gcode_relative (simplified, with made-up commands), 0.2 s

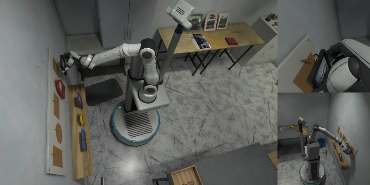R -253 -626 452, -3 -77 -64, -100 4 0, 109, tips 21 4 178, 30 134 178, 6 135 178, -18 129 173, -39 131 153. Base. Camera 642 -406 1419, -46 25 -85, 29 95 12

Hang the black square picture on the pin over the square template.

G91 G1 X-0.5 Y-5.7 Z-0.1 A0.0 B0.0 C0.0 S94.0
